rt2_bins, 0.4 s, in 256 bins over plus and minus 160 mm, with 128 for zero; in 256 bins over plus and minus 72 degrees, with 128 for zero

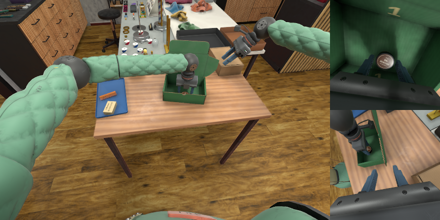R 844 -389 201, 12 58 -80, 98 -20 0, 44. L 780 -180 29, 0 0 -100, -21 -98 0, 60. Head -5 50. Camera 142 -13 666, 63 -5 -77, -8 -100 0

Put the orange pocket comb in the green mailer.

0 128 128 128 128 128 128 153 130 137 181 128 128 126 115 128 128
